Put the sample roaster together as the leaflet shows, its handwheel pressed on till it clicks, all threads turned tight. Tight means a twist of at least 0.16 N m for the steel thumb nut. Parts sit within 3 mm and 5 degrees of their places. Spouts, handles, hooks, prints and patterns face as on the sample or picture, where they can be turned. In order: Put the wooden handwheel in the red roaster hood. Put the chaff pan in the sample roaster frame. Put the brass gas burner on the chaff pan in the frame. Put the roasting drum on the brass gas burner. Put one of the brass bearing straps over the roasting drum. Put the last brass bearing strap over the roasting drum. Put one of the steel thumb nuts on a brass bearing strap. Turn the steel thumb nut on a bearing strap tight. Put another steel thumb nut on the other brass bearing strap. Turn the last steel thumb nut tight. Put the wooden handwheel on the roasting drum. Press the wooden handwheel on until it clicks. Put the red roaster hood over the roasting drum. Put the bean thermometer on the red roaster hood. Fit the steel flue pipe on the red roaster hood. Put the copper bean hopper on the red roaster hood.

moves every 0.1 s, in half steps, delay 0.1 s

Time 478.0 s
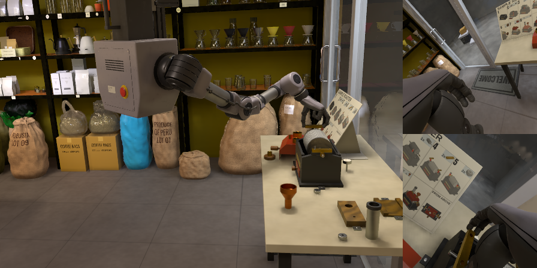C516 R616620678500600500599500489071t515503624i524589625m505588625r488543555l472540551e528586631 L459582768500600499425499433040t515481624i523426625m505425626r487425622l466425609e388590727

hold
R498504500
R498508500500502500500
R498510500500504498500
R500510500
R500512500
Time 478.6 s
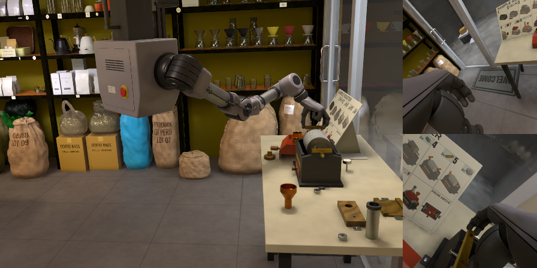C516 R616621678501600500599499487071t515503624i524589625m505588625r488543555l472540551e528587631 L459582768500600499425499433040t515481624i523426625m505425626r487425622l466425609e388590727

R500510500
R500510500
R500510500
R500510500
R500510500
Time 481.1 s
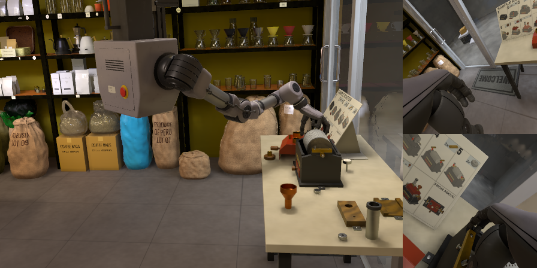C516 R616629678501600500599499487086t514495624i525596625m505596625r488542558l472539552e527588630 L459582768500600499425499433040t515481624i523426625m505425626r487425622l466425609e388590727

Rm500501500r500499506l500499505
Rr500500504
Rr500501503l500500502
hold
R500498500r500500501l500500501
hold
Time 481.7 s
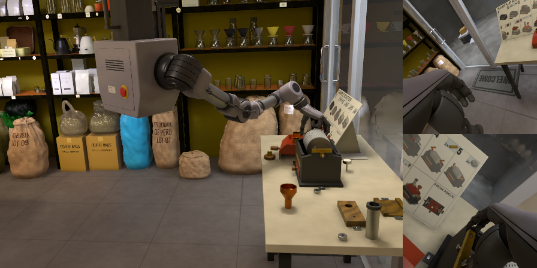C516 R616629678501600500599499487088t515496624i525598625m505598625r489540566l473538559e527588630 L459582768500600499425499433040t515481624i523426625m505425626r487425622l466425609e388590727

R500498500
R500498500
hold
hold
R500480500t500504500i500497500m500497500
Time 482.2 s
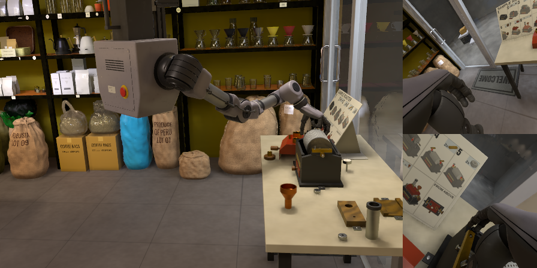C516 R616629678501600500599499487088t515496624i525598625m505598625r489540566l473538559e527588630 L459582768500600499425499433040t515481624i523426625m505425626r487425622l466425609e388590727

R500458498t500507500i499494500m500493500
R498442489t500510500i499491500m500490500
R494440472t500511500i499490500m500489500
R487454438t500511500i499489500m500489500
R481468406500500502500t500511500i499489500m500489500
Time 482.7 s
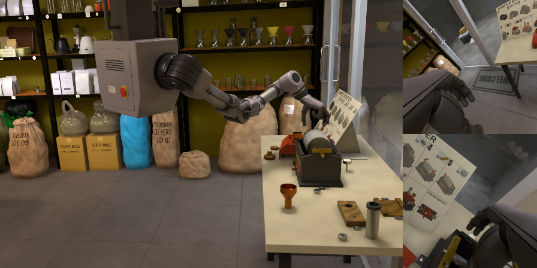C516 R615616674501600500599499487064t515507624i524587625m505586625r489540566l473538559e527589630 L459582768500600499425499433040t515481624i523426625m505425626r487425622l466425609e388590727

R478480391t500510500i499489500m500490500
R478488391t500503500i500499500m500499500
R478494391t500498500i500499500m500499500
R478498391t501500500i500498500m500498500
R477500389t501500500i500499500m500499500
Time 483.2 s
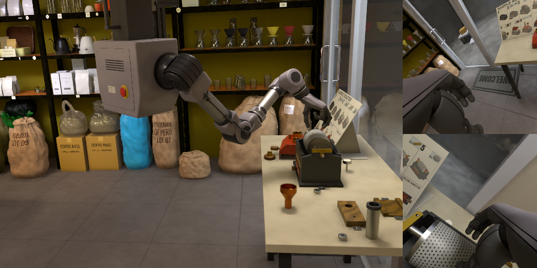C516 R609612645501600501599499487048t515515624i523578625m505578625r489540566l473538559e525605614 L459582768500600499425499433040t515481624i523426625m505425626r487425622l466425609e388590727

R478502389500500502500t500506500i500497500m500498500r500500499l500500499
R478502389t500501500r500500501l500500501
R478502391i500499500r500500501l500500501
R480512402t500504499i500497499m500497499r500500499l500500499
R483526415t500501500i500499500m500499500r500500499l500500499
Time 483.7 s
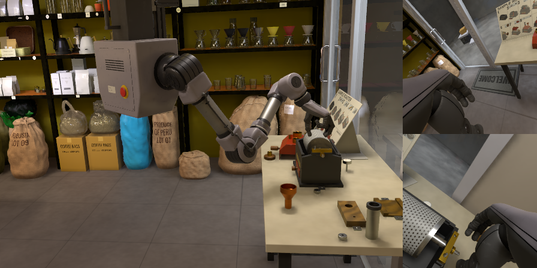C516 R602612615501600501599499487043t515517624i523575625m505575625r489540567l473538560e526615585 L459582768500600499425499433040t515481624i523426625m505425626r487425622l466425609e388590727

R487548436500500502500t500502500i500498500m500499500
R491568457t500499501i500501501m500501501r500500501l500500501
R494588478i500501500
R497602493
R498608500
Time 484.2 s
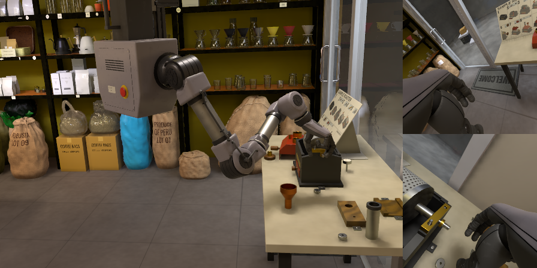C516 R600630602500600500599500487040t515519625i523574626m505575626r489540566l473538560e520618558 L459582768500600499425499433040t515481624i523426625m505425626r487425622l466425609e388590727

R500600500
R500580500
R500556500
R500528500
hold
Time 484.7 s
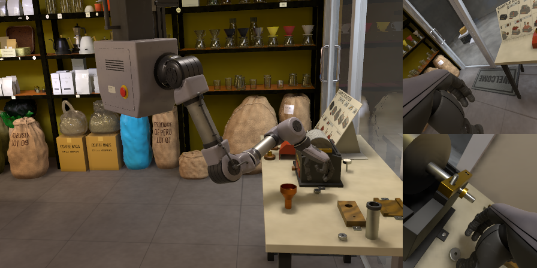C516 R599652602500600500599500487041t515519625i523574625m505575626r489540566l473538560e510622559 L459582768500600499425499433040t515481624i523426625m505425626r487425622l466425609e388590727

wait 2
R500500500
R500504500
R500518500
R500534500
R500544500
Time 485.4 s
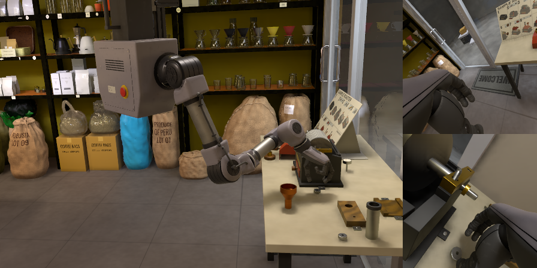C516 R600653602500600500599500487041t515519625i523574625m505575626r489540566l473538560e509623559 L459582768500600499425499433040t515481624i523426625m505425626r487425622l466425609e388590727

R500544500
R500538500
R498528500
R500514500
hold
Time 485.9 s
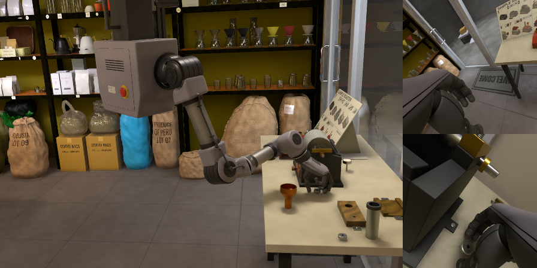C516 R599664602500600500599500487041t515519625i523574625m505575626r489540566l473538560e506624560 L459582768500600499425499433040t515481624i523426625m505425626r487425622l466425609e388590727

hold
R498502500t500501499
Rt500504500i500498500m500498500
Rt500506500i500495500m500495500
Rt500505500
Rt500506500i500495500m500495500
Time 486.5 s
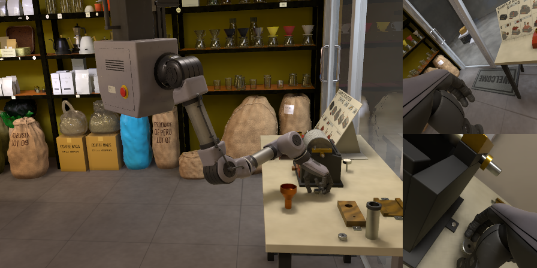C516 R599664602500600500599500487036t515521625i523571625m505571626r489540566l473538560e506624561 L459582768500600499425499433040t515481624i523426625m505425626r487425622l466425609e388590727

Rt500506500i500495500m500495500
Ri500495500m500495500
Rt500507499i500495500m500495500
Rt500508499i500495500m500494500
Rt500508499i500495500m500494500
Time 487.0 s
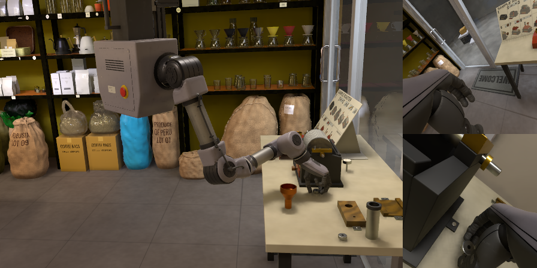C516 R599664602500600501599501487024t514525625i522564625m505564626r489540566l473538560e506624561 L459582768500600499425499433040t515481624i523426625m505425626r487425622l466425609e388590727

Rt501502500i500495500m500494500
Rt501505499i500498499m500498499
Rt501512497i500496498m500496497r500500497l500500498
Rt501520494i500494497m500494496
Rt501520494i499492497m500493496r500500497l500500497
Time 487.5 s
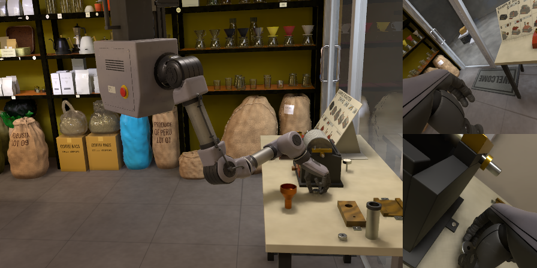C516 R599664602500600500599500487020t515527625i522562625m505561625r489540565l473538559e506624561 L459582768500600499425499433040t515481624i523426625m505425626r487425622l466425609e388590727

Rm500492497r500500497
Ri499491498r500500497l500500498
Rr500500497l500500498
Rr500500497l500500498
hold
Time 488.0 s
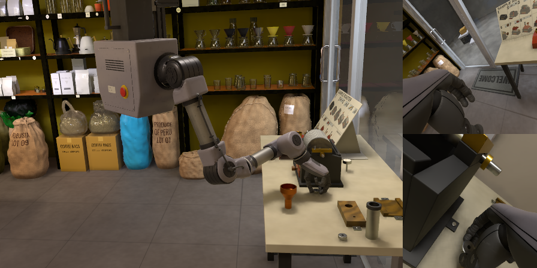C516 R599664602500600501599500487018t514528624i522561625m505561625r489540560l473538555e506624561 L459582768500600499425499433040t515481624i523426625m505425626r487425622l466425609e388590727

R500498500r500501497l500501498
R502486498500498500500
R502468498
R502446498498496500500t502517495i499491497m500491496r500501499l500501498
R502428500498492500500
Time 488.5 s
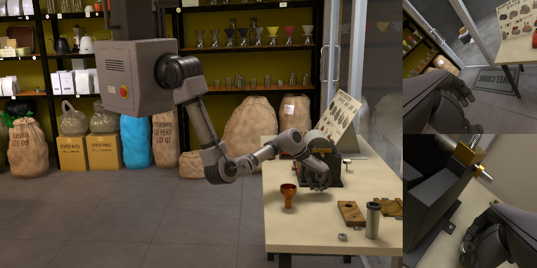C516 R600660602500600500599500488018t514528624i522562626m505561625r488541557l473539553e507624559 L459582768500600499425499433040t515481624i523426625m505425626r487425622l466425609e388590727

R502408500500484500500
R502396500500476502500r500501499l500501499
R502390500500472502500
R500392502500470500500
R498400510502470500500
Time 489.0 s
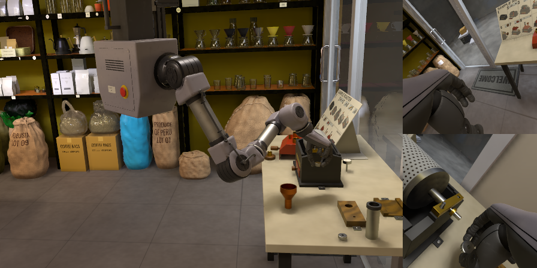C516 R600633602500600500600500507018t515528624i522562626m505561625r488543556l472540551e517617551 L459582768500600499425499433040t515481624i523426625m505425626r487425622l466425609e388590727

R497412524502468502500
R494434546500464502500
R492456566500462500500
R488476587502460500500
R486490597502458502500
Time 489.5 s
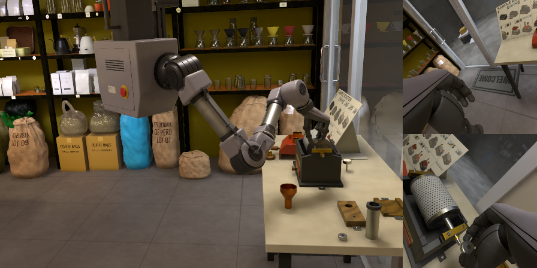C516 R598615613500600500592500539018t515528624i522562626m505561625r488543555l472540551e528611552 L459582768500600499425499433040t515481624i523426625m505425626r487425622l466425609e388590727

R486498603500458500500
R492500607500458500500
R500500606500458500500
R510500606500458500500
R521500605502456500500
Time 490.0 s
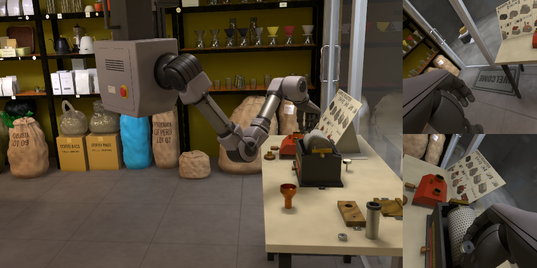C516 R596615642499600500569501572018t515528624i522562626m505561625r488543555l472540551e527614585 L459582768500600499425499433040t515481624i523426625m505425626r487425622l466425609e388591727

R527500602502456500500
R534498601500458498500
R536500600500458498500
R535506587502454500500
R530510572502452500500
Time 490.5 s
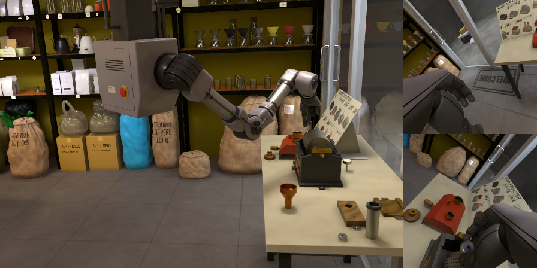C516 R604615670499600499534501594018t515528624i522562626m505561625r488543555l472540551e534600609 L459582768500600499425499433040t515481624i523426625m505425626r487425622l466425609e388591727

R521518545502450498500
R512526523502448498500
R505526505502456500500
R502518498500468500500
R502508498500484498500
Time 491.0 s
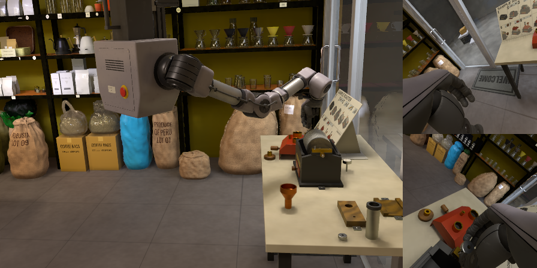C516 R608620679499600500490500599018t515528624i522562626m505561625r488543555l472540551e544582617 L459582768500600499425499433040t515481624i523426625m505425626r487425622l466425609e388590727

R500502500
hold
hold
R502502500
R504506501499500504500t500517495m500492497
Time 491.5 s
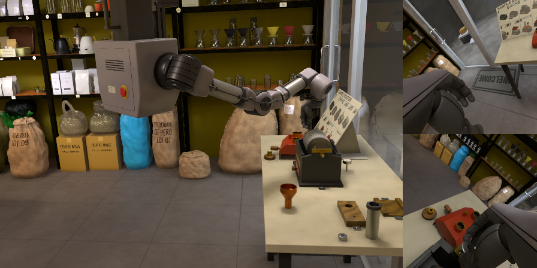C516 R608621679500600500486500599018t515528624i522562626m505561625r488543555l472540551e545580618 L459582768500600499425499433040t515481624i523426625m505425626r487425622l466425609e388590727

R504508501497500505500
R502508500
R500512500
R500512500
R500510500
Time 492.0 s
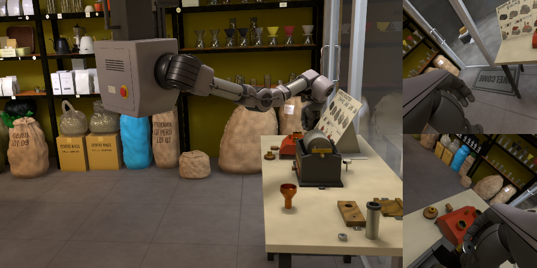C516 R608623679497600498486501599018t513529624i522562625m505562626r488543555l472540551e546576619 L459582768500600499425499433040t515481624i523426625m505425626r487425622l466425609e388590727

R500510500
R500512500t503517495i499490496m500491496
hold
hold
hold
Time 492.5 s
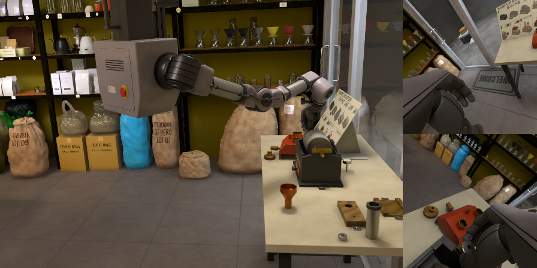C516 R609625679497600499486501599018t514528624i522561625m505561625r488543555l472540551e546576619 L459582768500600499425499433040t515481624i523426625m505425626r487425622l466425609e388590727

R500504498498524500500
R502504500496562499500
R500504500497588497500
R502504498498598498500
R502504498498604498500
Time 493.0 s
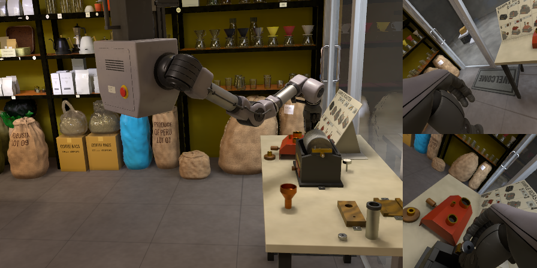C516 R609625679497600498533503594018t515528624i522561625m505561625r488543555l472540551e538590617 L459582768500600499425499433040t515481624i523426625m505425626r487425622l466425609e388590727

R502504498496604499500
R502504500497586497500i499491497m500493498
R500504500498542498500
hold
R500504498498502500500
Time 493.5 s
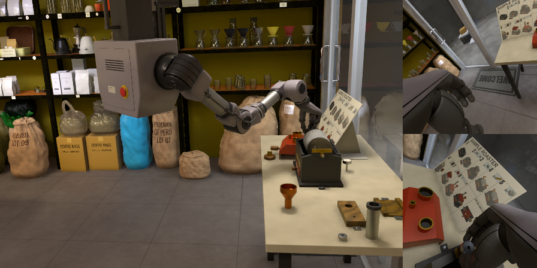C516 R609625679497600499584503554018t514527624i522561625m505560625r488543555l472540551e526597622 L459582768500600499425499433040t515481624i523426625m505425626r487425622l466425609e388590727

hold
hold
R500500500500500500500
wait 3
Rt501512497i500495498m500495498
Rt500503500i500499500m500499500
Rt500499500i500501500m500501500
hold
Rt500500499i500501500m500501500
Rt500499500i500501500m500501500
Rt500497500i500504500m500504500
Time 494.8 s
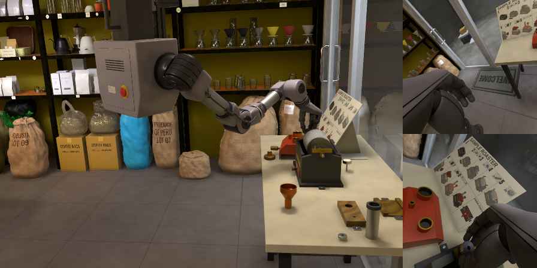C516 R609625680497600498584503553022t514525624i522563625m505562625r488543555l472540551e526597623 L459582768500600499425499433040t515481624i523426625m505425626r487425622l466425609e388590727

Rt501494500i501508500m500510500r500499504l500499503
Rt501496500r500499505l500499504
Rt501499500m500505500r500499506l500499504
Rt500502500r500499506l500499505
Rr500499505
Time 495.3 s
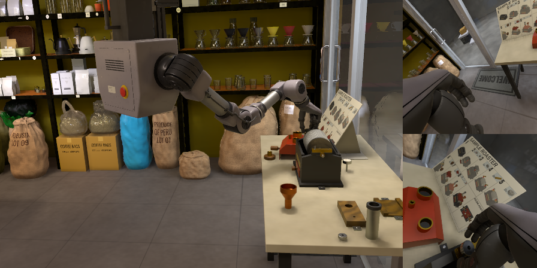C516 R609625679497600498584503553035t515521624i523571625m505571625r488541561l473539555e526597623 L459582768500600499425499433040t515481624i523426625m505425626r487425622l466425609e388590727

Rt500501500l500499504
Rr500499502
hold
hold
R502502519502500498500
R508504539503500495500
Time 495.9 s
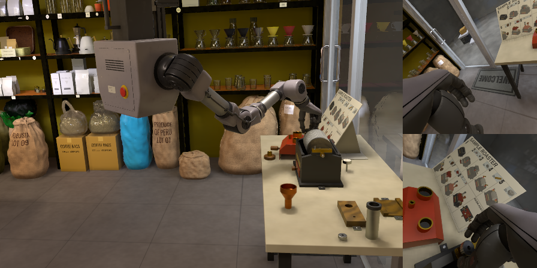C516 R609625680498600498584503553034t515522624i523571625m505571625r489540566l473538560e526597623 L459582768500600499425499433040t515481624i523426625m505425626r487425622l466425609e388590727

R521504537
R536502524
R543498501t500503500
R541498482t498505500
R526500465
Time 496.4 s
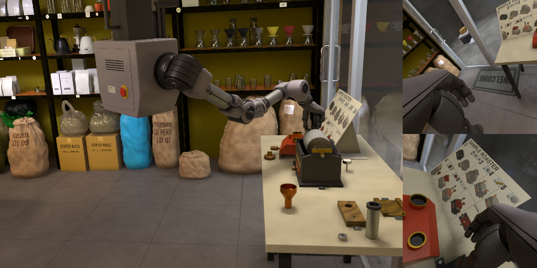C516 R616626687499600500585501553033t519523625i523571625m505571625r489540566l473538560e530589627 L459581768500600499425499433040t515481624i523426625m505425626r487425622l466425609e388590727

R508502455t495500500
R484504460t496496500
R467504475t498495500
R462502496
R466500515t501498500
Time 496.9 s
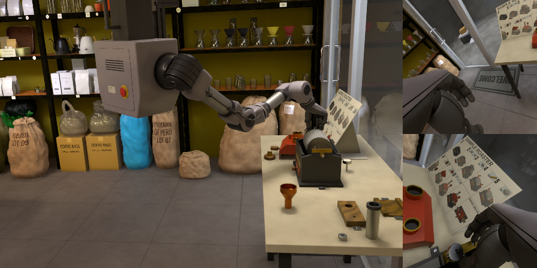C516 R614626678500600500585500553033t513523624i523571625m505571625r489540566l473538560e530595621 L459582768500600499425499433040t515481624i523426625m505425626r487425622l466425609e388590727

R477500532t502499500
R493500542t503501500
R514500538t504503500
R533498527t504506500
R542496505t502508499
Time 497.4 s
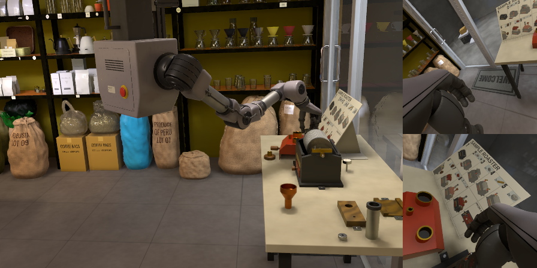C516 R612626686499600500584501554040t516516625i523571625m505571625r489540566l473538560e527594626 L458582768500600499425499433040t515481624i523426625m505425626r487425622l466425609e388590727

R540496484t500509499
R528498465t497507499
R510500455t495502500
R486504460t494497500
R469506475t496494501
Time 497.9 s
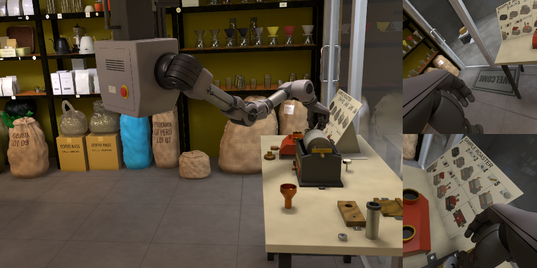C516 R618625680500600500585500553027t516529623i523571625m505571625r489540566l473538560e532591624 L459582768500600499425499434040t515481624i523426625m505425626r487425622l466425609e388590727

R462504496t498493501
R464500515t500494501
R476500534t501495501
R493500543t503498500
R514498538t504502500
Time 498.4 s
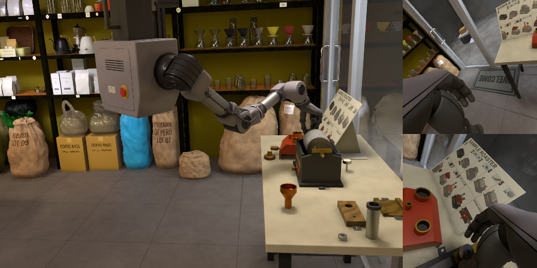C516 R610626682500600499584501554039t511517625i523571625m505571625r489540566l473538560e526597623 L459582768500600499425499433040t515481624i523426625m505425626r487425622l466425609e388590727

R533498525t504505500
R544496505t503508499
R542496484t500509499
R532496466t496514498
R513498456t494508499
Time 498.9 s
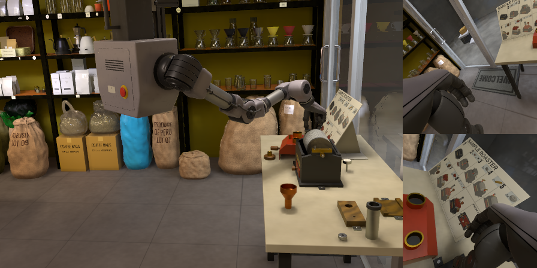C516 R617626685499600500585501553033t522523624i523571625m505571625r489540566l473538560e531589626 L458581768500600499425499433040t515481624i523426625m505425626r487425622l466425609e388590727

R489500457t493501500
R469504473t495498501
R462502498t497496501
R466500517t499495501
R478500534t502495501
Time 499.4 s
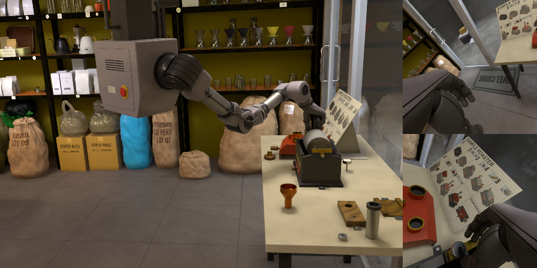C516 R613626678500600500585500553030t510526624i523571625m505571625r489540566l473538560e528597621 L459582768500600499425499434040t515481624i523426625m505425626r487425622l466425609e388590727

R493500543t505498500
R514500542t506502499
R533498527t506507499
R544496503t503508499
R543496482t500509499
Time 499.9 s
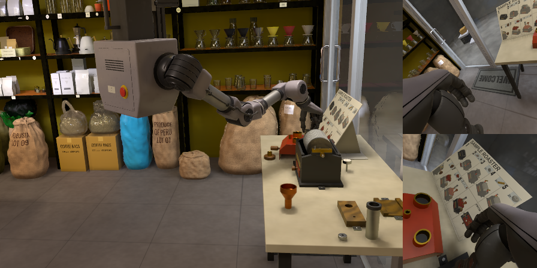C516 R614626687499600500584501554039t518517624i523571625m505571625r489540566l473538560e529591627 L458582768500600499425499433040t515481624i523426625m505425626r487425622l466425609e388590727

R528496465t497507499
R510500455t495502500
R486504460t495497501
R468504477t496495501
R463500500t498494501
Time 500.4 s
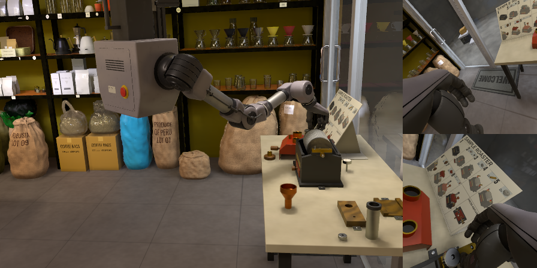C516 R616626678500600500585500553028t515528623i523571625m505571625r489540566l473538560e531593622 L459582768500600499425499434040t515481624i523426625m505425626r487425622l466425609e388590727

R466500517t500494501
R476500534
R495500544500496500500t503499501
R513500544500476500500t504502500
R527498534500452500500t504506500
